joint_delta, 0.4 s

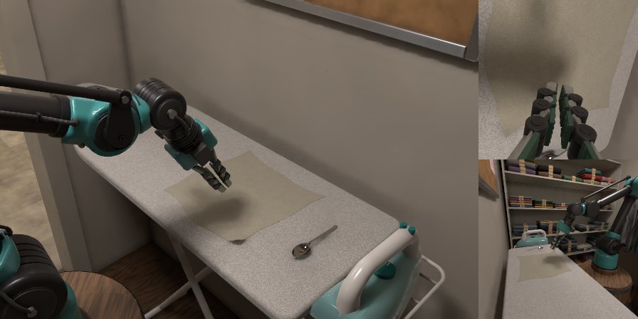R joints -39 -21 115 0 60 -88, 536 228 965, 38 32 -87, 70 52 49, 5. Camera 602 -586 1569, -3 83 -56, 100 4 0

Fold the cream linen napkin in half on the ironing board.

R469522591514479448504
